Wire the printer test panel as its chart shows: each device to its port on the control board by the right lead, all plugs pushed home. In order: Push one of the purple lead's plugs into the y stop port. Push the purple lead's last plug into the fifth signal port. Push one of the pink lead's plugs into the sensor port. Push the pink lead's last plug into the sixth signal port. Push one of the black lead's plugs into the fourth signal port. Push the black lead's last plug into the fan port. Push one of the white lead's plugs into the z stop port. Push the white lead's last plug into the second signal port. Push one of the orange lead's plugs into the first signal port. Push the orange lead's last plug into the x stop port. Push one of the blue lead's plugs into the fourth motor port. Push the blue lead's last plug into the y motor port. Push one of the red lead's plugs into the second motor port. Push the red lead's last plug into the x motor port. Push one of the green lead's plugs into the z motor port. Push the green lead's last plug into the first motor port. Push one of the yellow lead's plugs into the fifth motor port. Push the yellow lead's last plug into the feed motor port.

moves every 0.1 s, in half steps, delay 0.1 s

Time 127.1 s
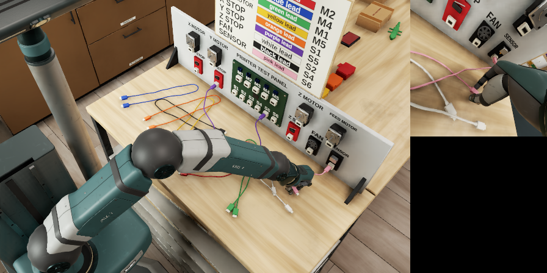C551 R567748397502600497591500542007t514529625i516559625m507544574e475644356

Rt501509499i501495500
Rt501509499i501495500
Rt501506499i500499500
Rt501509497i500496498m500500499
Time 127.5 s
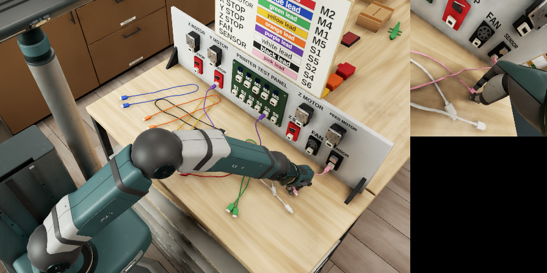C551 R567748397502600497591500542004t514530626i516555626m507544574e475644356

Rt502513496i501492497m500500497
Rt502516495i502490496
Rm500500497
Rm500500497
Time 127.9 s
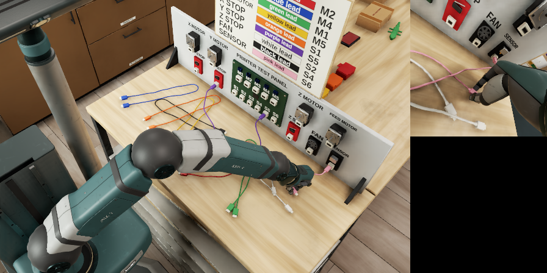C551 R567748397502600497591500542003t514531625i516554625m507544572e475644356

Rm500500497
Rm500500497
Rm500500497
hold
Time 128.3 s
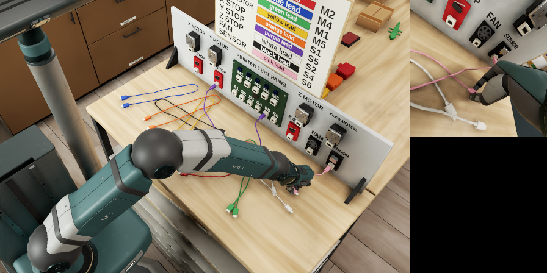C551 R567748397502600497591500542002t514532625i517554625m507544568e475644356

R504504499500502500500m500500497
R503490497
R494470489502502500500t503514496m500500497
R472448475
R452444459500504500500
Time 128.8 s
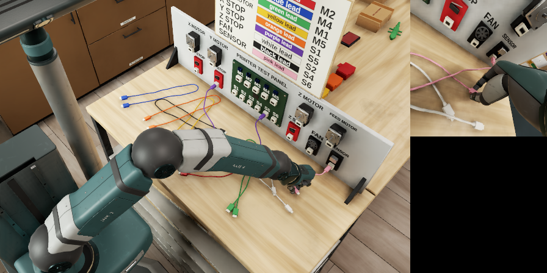C551 R567746396501600497591500541002t514533625i517555625m507544565e474643355

R440452448500506500500m500501499
R432476441500506500500
R428508440500506500500
R435534445498506502500
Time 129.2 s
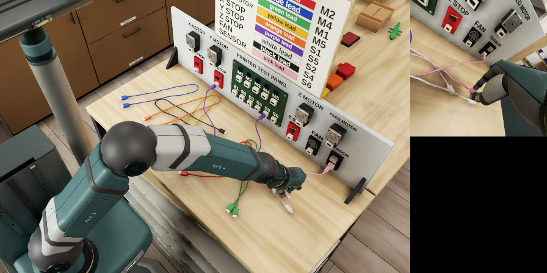C551 R555736386502600497593499538002t514533625i517555625m507545563e462631349

R447548454498506502500
R464546467
R480538482
R492530492
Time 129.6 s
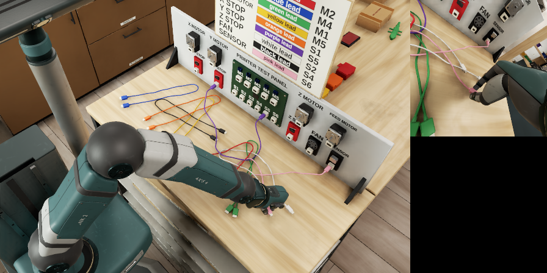C551 R544744376502600497594499535002t514533625i517555625m507545563e459628346

R497528497
R500520498
hold
hold
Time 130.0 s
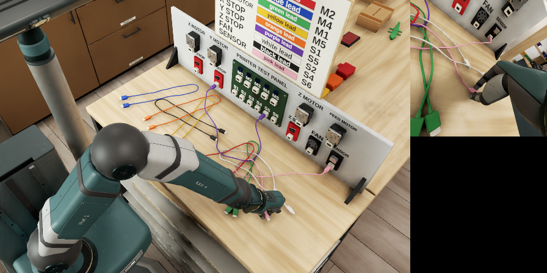C551 R543748376502600497594499534002t514533624i517555625m507545563e461629346

Rt502510497i501492497
R500518498t500503499i500497499
R500504498501502504500t500499500i500501500
R497486497501506506500t500497500i500504500
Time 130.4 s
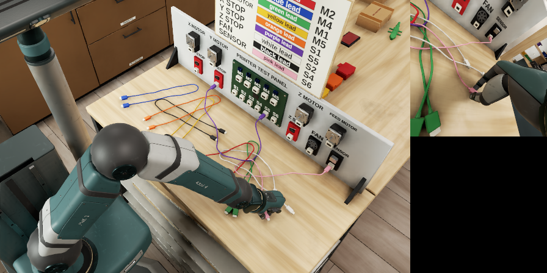C551 R543748376502600497594499534002t514533624i517555625m507545563e461629346

R499468494509520514500t501495500i500505500
R499452496517536523500t501492500i499512500m500498503
R499448496521550530500t501494500i499510500m500497505
R501450496522556534500t500499500i498506500m500500506
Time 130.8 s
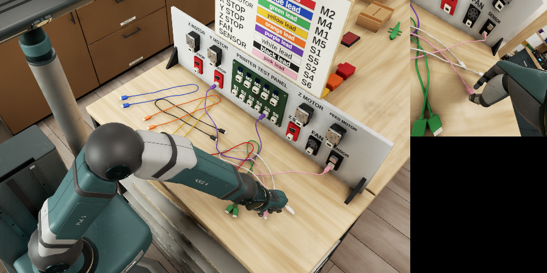C551 R542744375494600502597506525008t515529624i517559625m507545563e458627345

R499456496520558535500i499501500m500500506
R500466498517558533500t500502500m499501506
R500478498515560532500m499500505
R499488496513562532500m500500502
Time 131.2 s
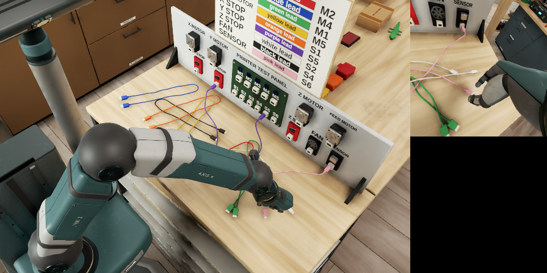C551 R541734375475594523595528488014t515526625i515567625m507543570e457626343

R499494496509562531500m500500502
R498500498506562529500
R498502500504560528500
R496502501500560529500
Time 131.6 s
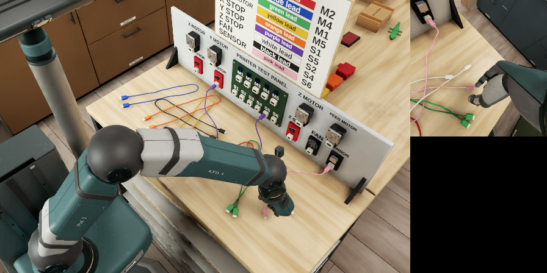C551 R541731376470584545568552448014t515527625i515567625m506543574e460628344

R497500503498560527500
R495502503493560526500
R495500503491560526500
R495500503487560525500
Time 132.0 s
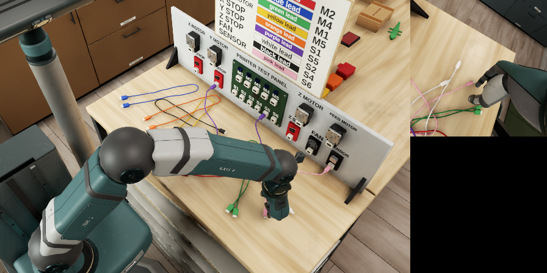C551 R540731377477580556528560425014t515527625i515567625m506543574e465632346

R495500505485560524500
R495500507482558522500
R495500507478556523500
R497502507476554522500
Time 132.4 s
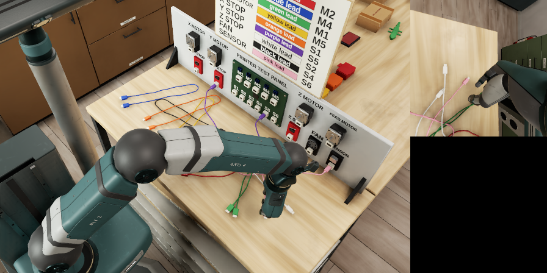C551 R539731378488583555483553417014t515527625i515567625m506543574e469636349

R498506509474554520500
R498512511469554519500
R500520510467552517500
R502528510465550516500
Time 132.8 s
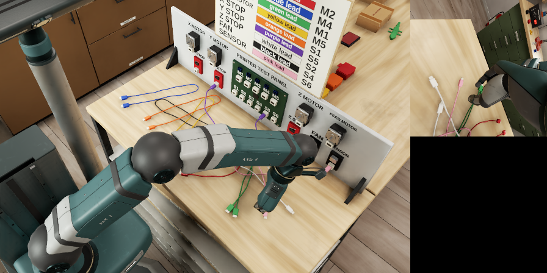C551 R539732379494590543448534422014t515527625i515567625m506543574e476645354

R502532510464546514500
R502530510466540512500
R501524506471530508500
R501516504481520506500
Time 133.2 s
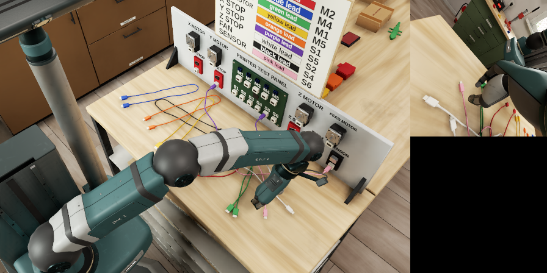C551 R539738380495598520421509439014t515527625i515567625m506543574e484659359

R500508502490510502500
hold
hold
hold
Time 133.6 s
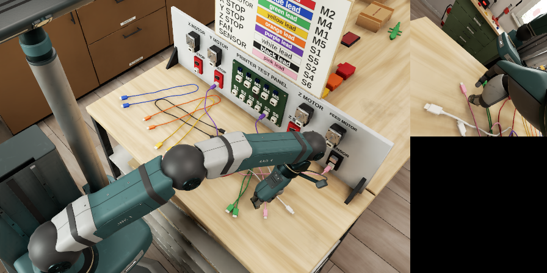C551 R540741381494599509414499450014t515527625i515567625m506543574e486664361

R502498498508492500500
R502496498516482501500
R502494498527468500500
R502492498537454500500
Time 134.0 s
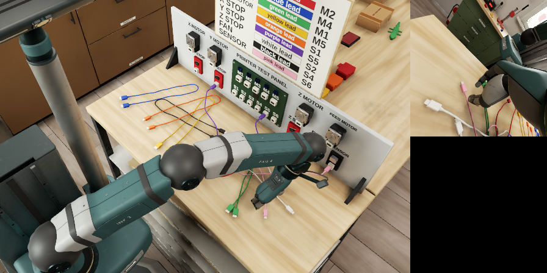C551 R540741381493599514417502444014t515527625i515567625m506543574e486663360

R501490496545440500500
R503488495551430499500
R505488497551424497500
R506488501551418497500
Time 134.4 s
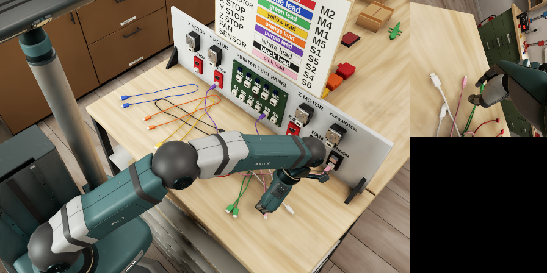C551 R540738381479588541451527417014t515527625i515567625m506543574e483655357

R507488503546416496500
R507490503544414497500
R505490505542412497500
R506492507538408498500
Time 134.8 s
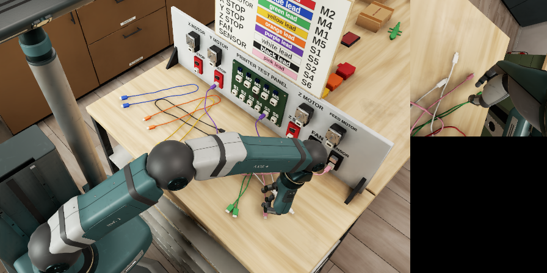C551 R540735382451573547505556417014t515527625i515567625m506543574e481651353

R506492507536406498500
R506494507534404499500
R504494509533402501500
R502494510529402504500
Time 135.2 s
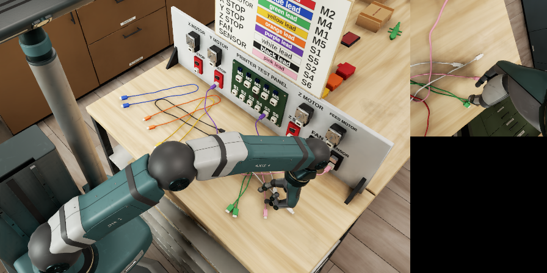C551 R540733383426564522551574456014t515527625i515567625m506543574e482652354

R503496512528400506500
R500496510528398506500
R498498511526398509500
R496500511527396511500
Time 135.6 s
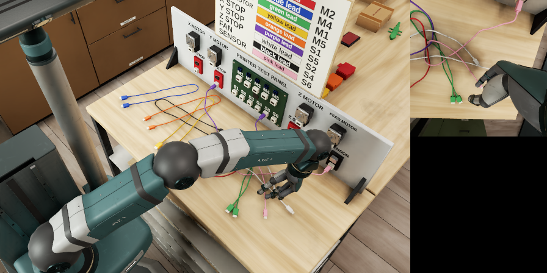C551 R540733384424560477559580514014t515527625i515567625m506543574e483656357

R496502509526396515500
R493502508524398517500
R493502508525398521500
R493504506525398523500
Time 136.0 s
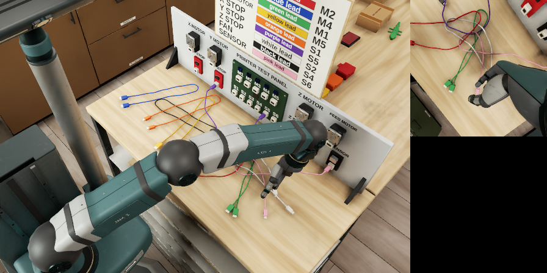C551 R540733385450561439520577561014t515527625i515567625m506543574e484661361

R493504504526400525500
R490504502526402527500
R492506502529404531500
R494506501530406532500
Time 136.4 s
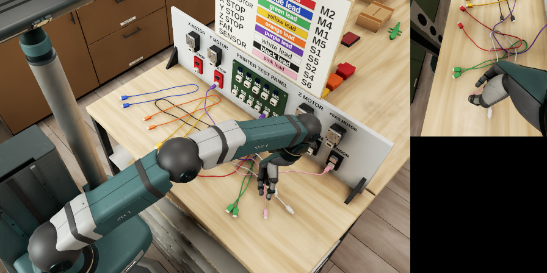C551 R540734385483567428465564568014t515527625i515567625m506543574e484663365

R496506499530410536500
R496508499533412538500
R498508498535416539500
R500508498537422539500
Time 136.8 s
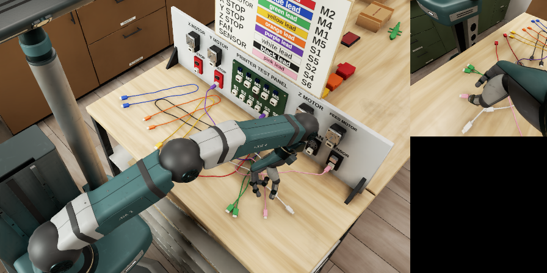C551 R540736386510584446411532532014t515527625i515567625m506543574e484667367

R500508498534434536500
R500506498529446531500
R500504500522462524500
R500502500514476515500
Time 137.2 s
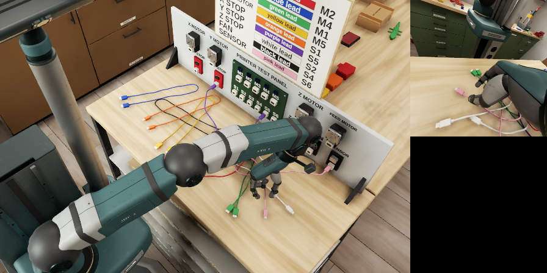C551 R540738386506596472400505492014t515527625i515567625m506543574e486671367

R500502500508488507500
R500500500502496502500
hold
hold
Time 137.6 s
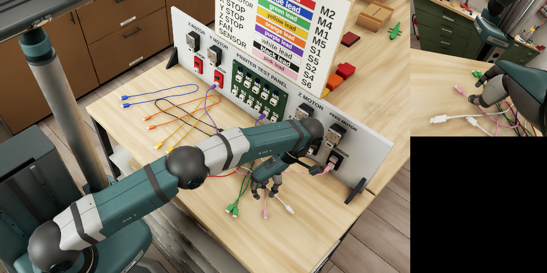C551 R540738386504597477401500485014t515527625i515567625m506543574e487674367

R500510490498504500500
R501520475496510499500
R503528465496512499500
R503530465496512499500
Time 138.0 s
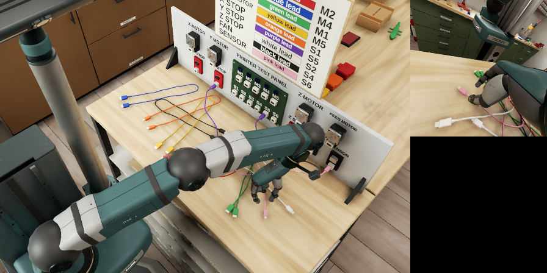C551 R541741383503597474401500489014t515527625i515567625m506543574e488674366

R503528475496510501500
R501526487
R499524496
R500520498
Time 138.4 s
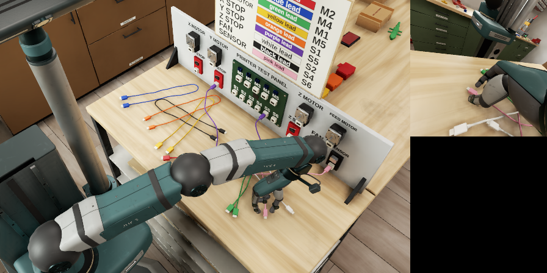C551 R541747378501596472400500495014t515527625i515567625m506543574e489676364

R500512500
Rt500505500i500495500
hold
Ri500494500
Rt499507500i500493500
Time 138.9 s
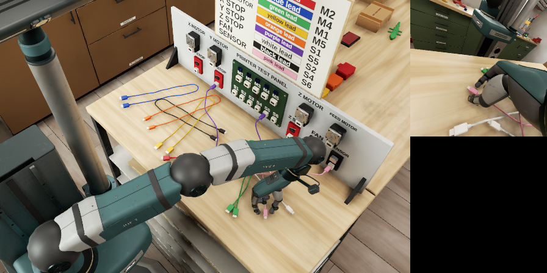C551 R541748378502596472400500495013t516527625i515566626m506543574e489676364

Ri501494500
Rt499507499i501493499
Rt499509499i501492500
Rt499509499
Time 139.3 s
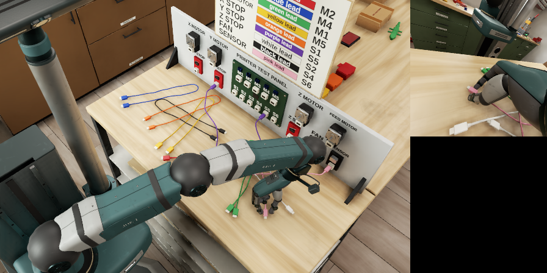C551 R541748378502596473400501495007t516529626i516558626m506543574e489676364

Ri501494500
Rt499506499
Rt499510497i501493498m500500499
Rt499514496i501490497m500500497
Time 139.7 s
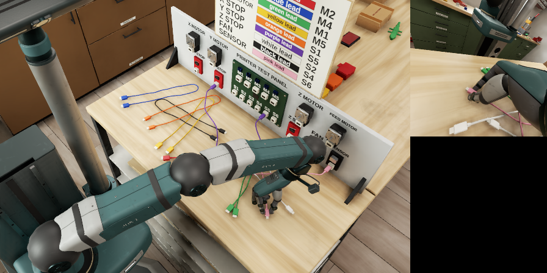C551 R541748379503596473400501495004t517530626i517554626m506543574e489676364

Rt500517495i502488496
Rt499517495m500500497
Ri502489496m500500497
Rm500500497
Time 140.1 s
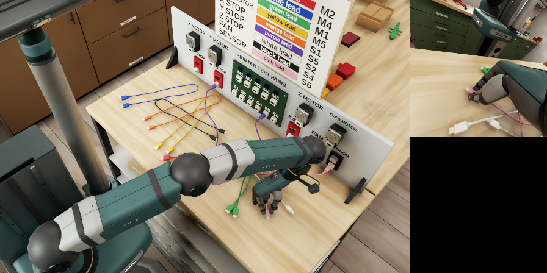C551 R542748379503596473400501495003t517530626i517552626m506543572e489676364

Rm500500497
hold
Rm500500497
R497504495
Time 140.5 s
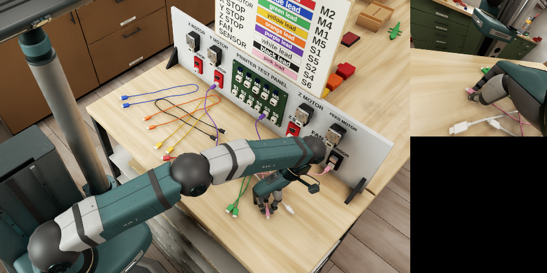C551 R542748379503596473400501495003t517530626i517552626m506543568e489676364

R496490493497502503500t500518495m500500497
R495482495493512495500
R494480501486524481500t502514496i501489496m500501498
R493486506481538467500t502510497i501492497
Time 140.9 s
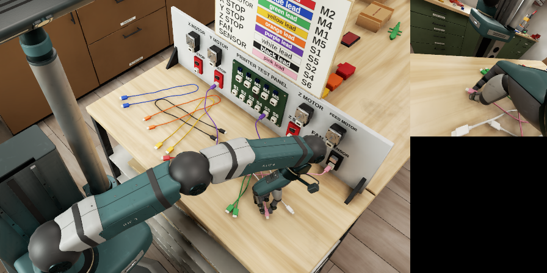C551 R541746378504595469400504500002t515532625i517554626m506543565e489674363

R493488508477552460500t502509498m500501500
R495488507479558458500t502510497i501490497
R497490507482562457500t502511497i502489496
R497490505485566458500t502512497i502487496
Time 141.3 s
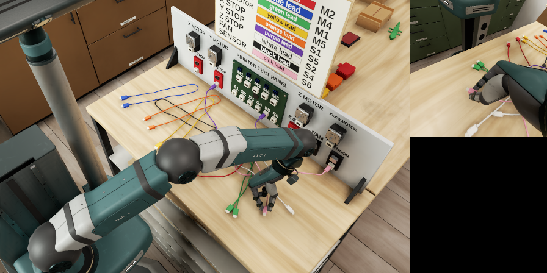C551 R540743379514587453409530529003t515532625i516554626m506544564e484661363

R499492504489568459500t502513496i502486495m500500499
R501492504493570460500t502514496i502486495
R500494502498572464500
R500494502501574465500
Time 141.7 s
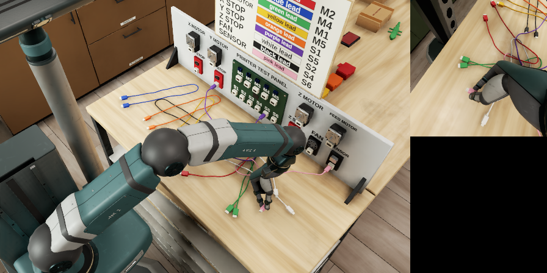C551 R540741380511578439452558566002t515533625i516554626m506545564e478650361

R500496502505574466500t503514496
R502496502509574467500
R500496500512576471500
R500498500516576472500
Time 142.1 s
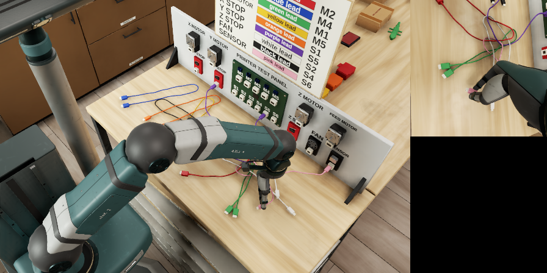C551 R539740381496580440508560580002t516533625i516554626m506545563e472642357

R498502500521576473500
R498502498523576475500
R498502498527576476500
R498504498532574477500
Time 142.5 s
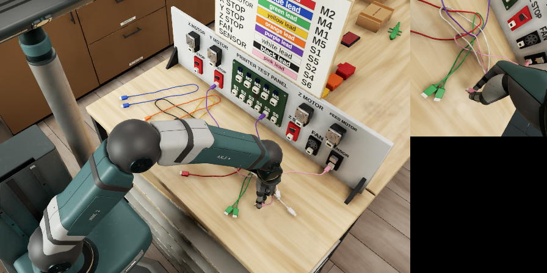C551 R539741381483590460560542568002t516532625i516554626m506545563e465634353

R495508497534572478500
R493510495538570479500
R493510495543570480500
R493510495543564482500
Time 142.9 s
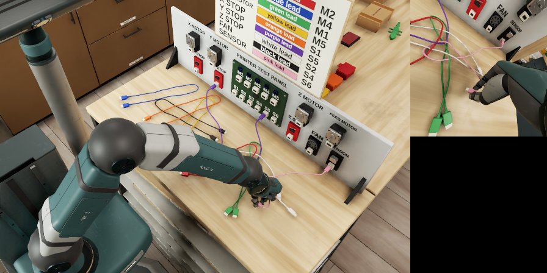C551 R538743382484598490590519540002t516532625i516554626m506545563e459628349

R493510495542554485500
R495514495532540489500t502513497i502488496m500501499
R495520495521524493500t502509498i501491497
R497524497510512498500t501508498i501492498m500500501
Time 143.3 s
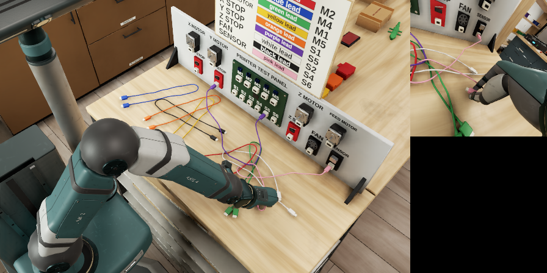C551 R537746383497597524600502502002t516532625i516554626m506545563e457626347

R500526498504504499500m500499503
R500520500
Rt502509498i502491497
Rt500510498i502489497
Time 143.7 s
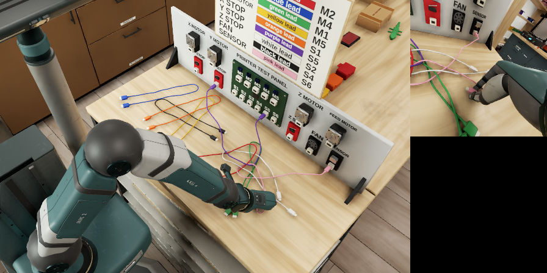C551 R537748383499596528600501499002t516532625i516555626m506544565e459628347

Rt500512497i502488496
Ri502488496m500500499
R504520499504504499500m500501498
R508524498510512498500t500511497
